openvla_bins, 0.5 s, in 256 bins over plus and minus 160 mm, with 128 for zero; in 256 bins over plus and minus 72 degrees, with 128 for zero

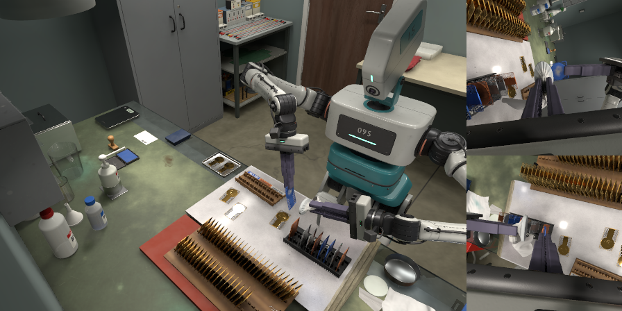R 179 93 1026, 11 94 31, -78 -12 62, 1. L 255 162 1003, -78 -12 62, -18 -90 -40, 10. Base. Camera 942, -3 -80 -60

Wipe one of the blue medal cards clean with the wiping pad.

128 128 128 128 128 128 0 100 117 150 128 128 128 0 128 128 128
